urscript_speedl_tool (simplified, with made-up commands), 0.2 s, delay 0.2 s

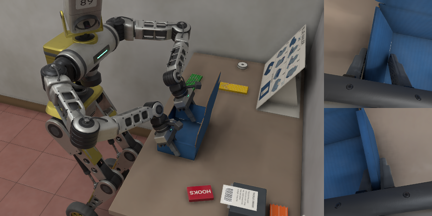R 56 962 922, 45 88 -18, -36 0 -93, 9. L 139 949 1129, 49 86 -13, -36 7 -93, 42. Base. Camera 985, 0 63 78, 100 1 0

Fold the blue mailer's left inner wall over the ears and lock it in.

right: speedl(in_tool([0.000, 0.000, 0.000, 0.00, 0.00, 0.00]), a=5)
right: rq_move(245)
left: speedl(in_tool([-0.005, -0.023, 0.003, -0.10, -0.04, -0.05]), a=5)
left: rq_move(216)
set_base([0.000, 0.000, 0.00])
